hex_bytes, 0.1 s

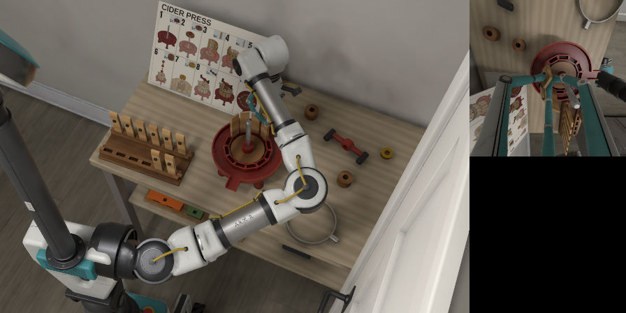R 83 1397 939, -2 100 -3, -77 -3 -63, 3, tips 0 -11 197, 3 5 198, -4 5 197. Base. Camera 1595, 0 87 50, 100 1 0

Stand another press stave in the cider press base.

7FA7FE8368008008009CA800800800800800800800800800800800800
